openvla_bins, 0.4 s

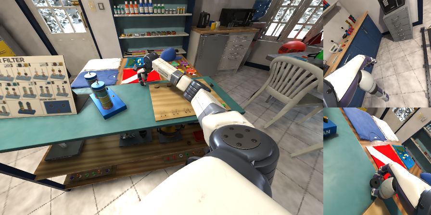R -137 -181 804, 0 72 70, -66 -53 54, 30, tips 15 24 125, 24 69 126, 6 69 125, -10 40 66, -22 39 60. L -569 551 -223, 0 72 69, 64 -53 55, 96, tips 15 12 123, 21 -106 124, 4 -106 125, -13 -107 122, -28 -104 102. Base. Head -43 44. Camera 446, 0 -72 -69

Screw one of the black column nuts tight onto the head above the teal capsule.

128 128 128 128 128 128 34 129 134 125 127 127 127 128 128 126 128 128 126 129 128 126 128 128 128 128 128 128 255 128 128 128 128 128 128 128 128 128 128 128 128 128 128 128 128 128 128 128 128
